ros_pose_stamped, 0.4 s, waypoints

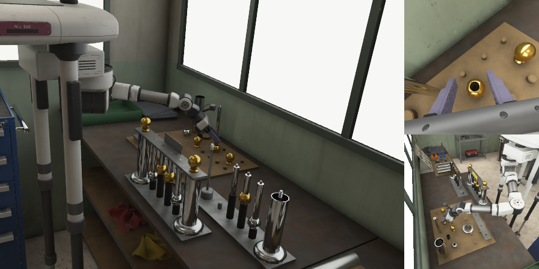R 850 36 902, 58 -41 -70, -58 -82 0, 53. Base. Camera -270 -1229 1563, 59 72 -36, 79 -60 9
pose: {position: {x: 0.8502, y: 0.0363, z: 0.9018}, orientation: {x: 0.880, y: -0.278, z: 0.366, w: 0.118}}
gripper: {position: 0.0529}
base: {forward: 0.0000, left: 0.0000, turn_left: 0.000}

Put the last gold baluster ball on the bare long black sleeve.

pose: {position: {x: 0.8485, y: 0.0371, z: 0.8535}, orientation: {x: 0.880, y: -0.278, z: 0.366, w: 0.117}}
